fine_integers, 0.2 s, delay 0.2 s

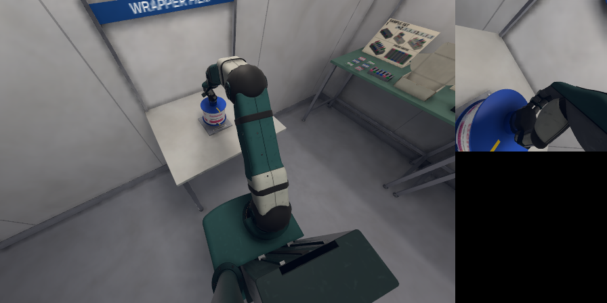R 755 -27 213, 8 -25 -96, 96 30 0, 47, tips 15 14 124, 21 76 125, 4 76 125. Base. Camera 7 149 782, 52 -19 -83, -34 -94 0
75531,-2732,21340,17319,23478,-2356,4695,1493,1415,12423,2141,7631,12526,372,7588,12521,0,0,0

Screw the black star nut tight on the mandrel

75563,-2870,21372,21510,22212,-673,3067,1982,5730,11022,2041,4531,11626,472,5988,12021,-9,0,-5
